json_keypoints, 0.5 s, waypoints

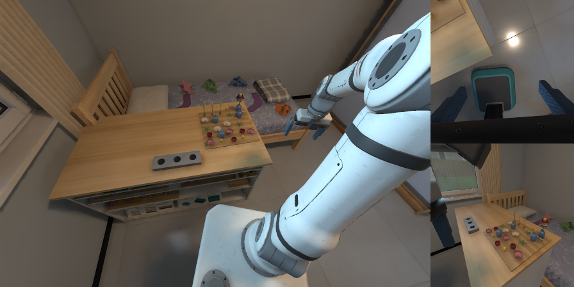R 478 -131 270, 0 0 -100, 0 -100 0, 110. Base. Camera -5 162 757, 60 11 -79, 17 -98 0
{"arm": {"points": [477.8, -131.1, 390.4, 478.1, -66.0, 270.4, 478.1, -196.0, 270.3]}, "base": [0.0, 0.0, 0.000]}

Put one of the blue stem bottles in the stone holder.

{"arm": {"points": [479.5, -130.3, 389.6, 479.6, -65.3, 269.6, 479.6, -195.3, 269.6]}, "base": [99.7, 4.1, 0.194]}
